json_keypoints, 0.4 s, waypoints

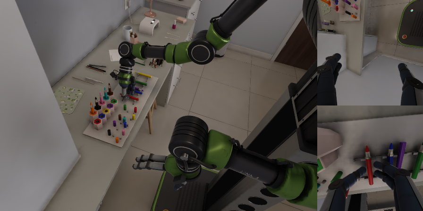R 529 -203 35, -11 -7 -99, -1 -100 7, 16, tips 0 -17 145, 12 16 146, -12 16 147. L 246 222 206, 47 0 -88, -88 0 -47, 126, tips 0 75 145, 12 -74 147, -12 -74 147. Base. Camera 231 463 785, 13 -65 -75, -95 -31 11
{"right": {"points": [542.0, -194.9, 153.8, 529.4, -185.2, 33.5, 529.2, -221.3, 36.0], "thumb": [0.0, -17.2, 145.2], "index": [11.5, 16.1, 146.2], "middle": [-11.5, 16.1, 146.6]}, "left": {"points": [189.8, 221.7, 312.3, 181.6, 221.4, 172.1, 310.6, 221.7, 240.6], "thumb": [0.0, 75.2, 145.4], "index": [11.5, -74.1, 146.5], "middle": [-11.5, -74.1, 146.5]}, "base": [0.0, 0.0, 0.000]}

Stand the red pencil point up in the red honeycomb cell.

{"right": {"points": [541.8, -194.1, 146.1, 529.3, -192.5, 26.4, 529.2, -212.4, 27.8], "thumb": [0.0, -11.5, 145.2], "index": [11.5, 10.9, 146.3], "middle": [-11.5, 9.5, 146.7]}, "left": {"points": [189.8, 221.7, 312.4, 181.5, 221.4, 172.1, 310.6, 221.7, 240.6]}, "base": [0.1, 0.0, 0.000]}
